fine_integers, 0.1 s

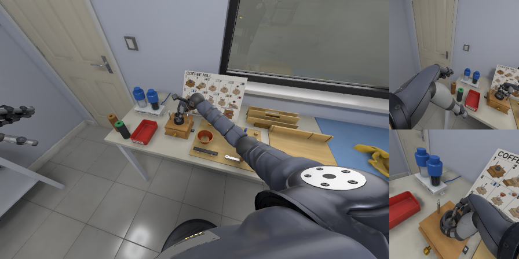R 709 -183 126, 10 41 -91, 97 -25 0, 32, tips 14 14 124, 15 77 125, 6 45 62, -10 43 56, -22 42 50. L 542 296 401, 28 -70 -65, -95 -12 -28, 96, tips 15 12 123, 21 -106 124, 4 -106 125, -13 -107 122, -28 -104 102. Base. Head -24 49. Camera 122 -31 672, 60 -27 -75, -41 -91 0
70862,-18335,12637,-22395,-17360,-4936,3193,1430,1433,12428,1452,7732,12518,623,4520,6236,-1004,4314,5585,-2206,4195,5047,54203,29597,40095,18357,-18313,10931,9600,1502,1196,12309,2112,-10563,12425,397,-10616,12531,-1256,-10692,12153,-2815,-10436,10223,0,0,0,-4176,8534

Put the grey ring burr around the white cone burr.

70892,-18363,12317,-22405,-17371,-4963,1637,1503,2933,12231,1620,6242,12259,625,4482,6257,-1035,4250,5615,-2155,4155,5060,54164,29576,40121,18356,-18317,10936,9600,1501,1195,12310,2112,-10563,12425,397,-10616,12531,-1257,-10692,12153,-2815,-10435,10223,9,-1,-1,-4169,8534
